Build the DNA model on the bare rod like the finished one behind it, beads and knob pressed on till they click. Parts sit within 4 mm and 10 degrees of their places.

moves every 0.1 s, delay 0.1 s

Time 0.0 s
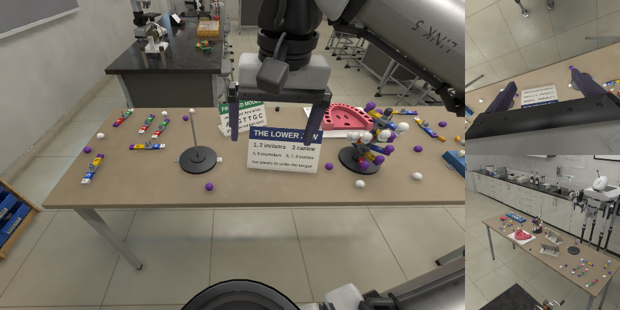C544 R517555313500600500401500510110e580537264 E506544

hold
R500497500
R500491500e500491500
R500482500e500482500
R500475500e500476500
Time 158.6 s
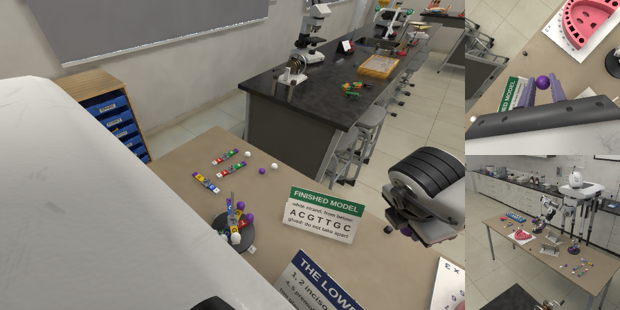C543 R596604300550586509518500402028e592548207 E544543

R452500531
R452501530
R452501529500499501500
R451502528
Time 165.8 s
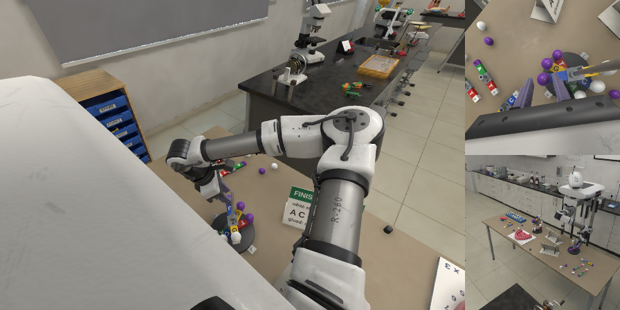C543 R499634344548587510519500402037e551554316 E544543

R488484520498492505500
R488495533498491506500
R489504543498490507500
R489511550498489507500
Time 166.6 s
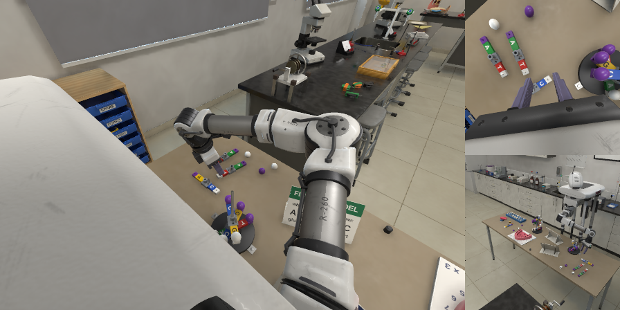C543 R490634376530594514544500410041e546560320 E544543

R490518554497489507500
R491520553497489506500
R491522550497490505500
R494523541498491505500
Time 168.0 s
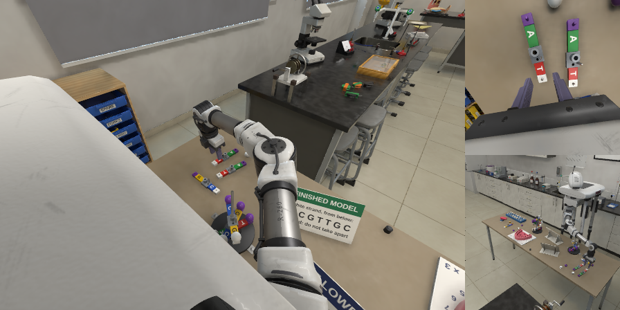C543 R486650410513598511565500424041e524580328 E544543

R505511507500499500500
R506518508
R504522506
R501522503501499500500
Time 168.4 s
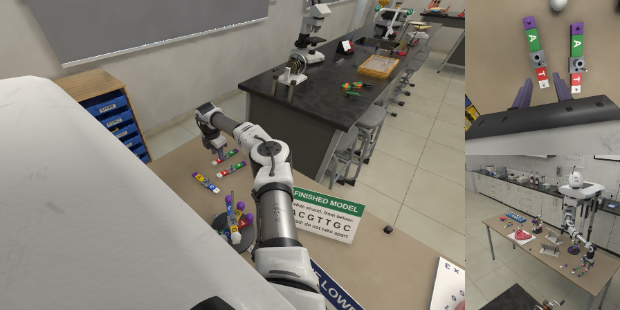C543 R488654413513598511566500425041e521582328 E544543

R500518501
R500511501
R500505500
hold
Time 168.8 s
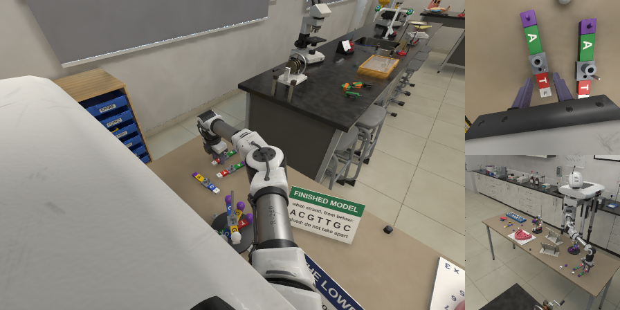C543 R488662413513598512567500425041e520586328 E544543

hold
R500500500500500501460
hold
hold
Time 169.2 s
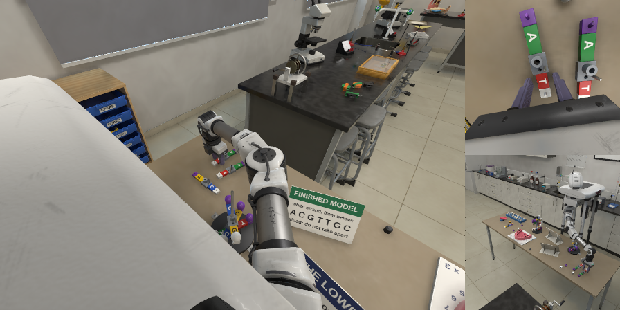C543 R488662413512598512567501425041e520587328 E544543

hold
hold
hold
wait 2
R500495500
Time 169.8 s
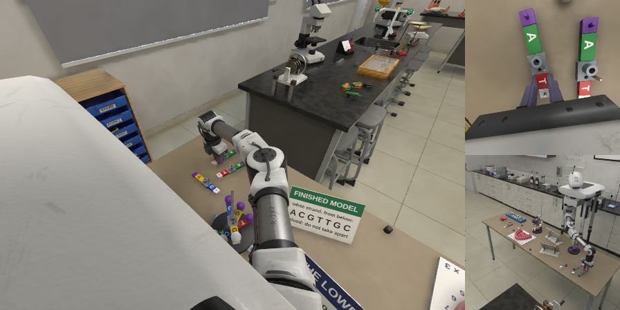C543 R488662413512598512567501425021e520587328 E544543

R501489500
R502479498500496500500
R505472495500491500500
R511465488500486500500
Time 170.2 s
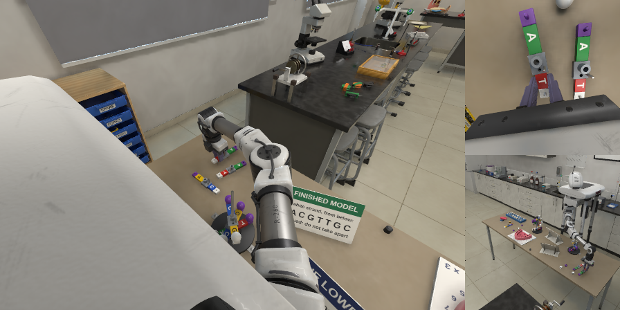C543 R488656413512598513569501428021e522584327 E544543

R517462480500482500500
R522462474500480500500
R524464470500480500500
R525466467499480500500
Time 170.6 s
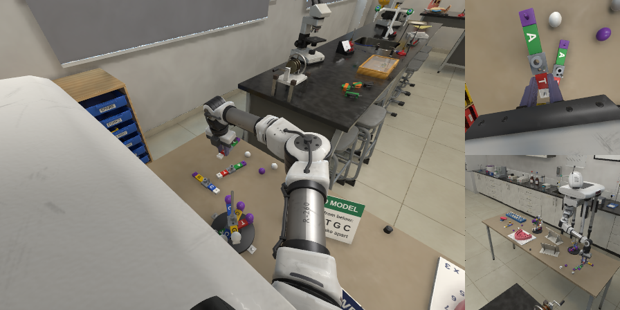C543 R496642404509598516585501448021e539574324 E544543

R524467464499479500500
R524468462500479500500
R523469461500479501500
R521470459499479501500
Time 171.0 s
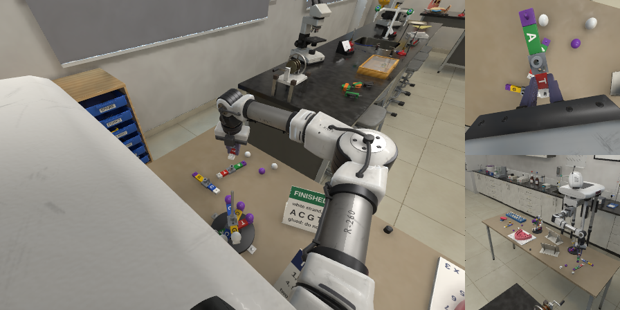C543 R505628389504598518597500474021e559564314 E544543

R518471457499480500500
R514472455500480500500
R511473454500479500500
R508475452499479500500
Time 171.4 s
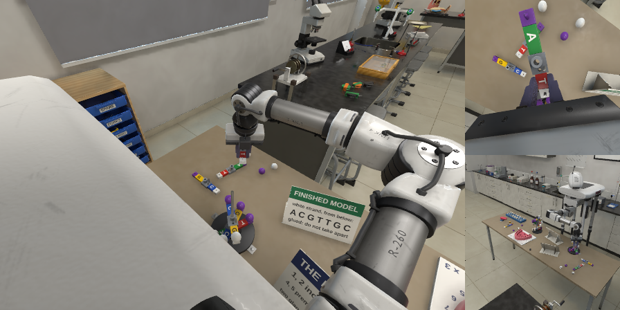C543 R512617371499598518600500503021e575558300 E544543

R505477451499479500500
R501479450500479500500
R497481449500479501500e519500471
R493483448499480501500e516502475
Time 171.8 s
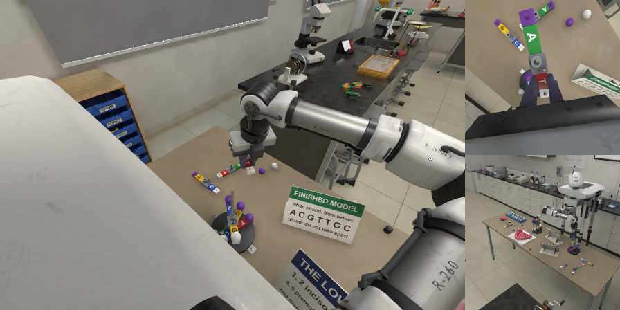C543 R513608351494598517595500532021e585554286 E544543

R491485449499480500500e513502478
R488487450499480500500e510502482
R487489452500480500500
R488493459500482501500
